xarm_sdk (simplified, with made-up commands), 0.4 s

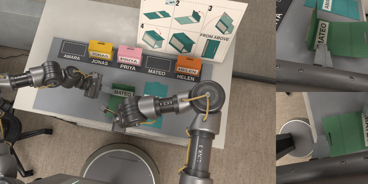R 368 27 831, 1 34 -94, 100 -2 0, 0. L 497 73 800, -1 -77 -63, -100 2 0, 0. Base. Camera 269 -106 1879, 22 5 -97, 17 -99 -1
right.set_servo_cartesian([368.1, 26.7, 831.3, -179.9, -19.8, 88.7])
right.set_gripper_position(0)
left.set_servo_cartesian([497.2, 72.8, 800.5, -179.7, -50.7, -91.5])
left.set_gripper_position(0)
base.move(0.0, 0.0, 0.0)

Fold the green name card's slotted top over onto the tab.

right.set_servo_cartesian([366.6, 27.5, 803.9, -180.0, -19.9, 88.7])
left.set_servo_cartesian([497.1, 74.1, 794.7, -180.2, -50.1, -91.1])
